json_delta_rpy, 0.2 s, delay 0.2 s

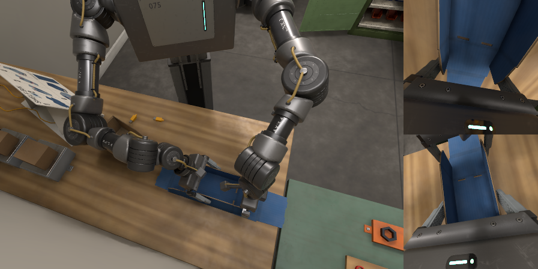R 564 30 69, 27 57 -78, 91 -42 0, 110. L 622 150 38, 0 0 -100, -91 42 0, 110. Base. Camera 789 33 843, -48 -2 -88, 11 99 -8

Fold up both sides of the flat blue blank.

{"right": {"position": {"x": -4.3, "y": -8.6, "z": -0.5}, "rotation": {"roll": -1.4, "pitch": 0.9, "yaw": 0.0}}, "left": {"position": {"x": 0.3, "y": -0.2, "z": -9.0}}}
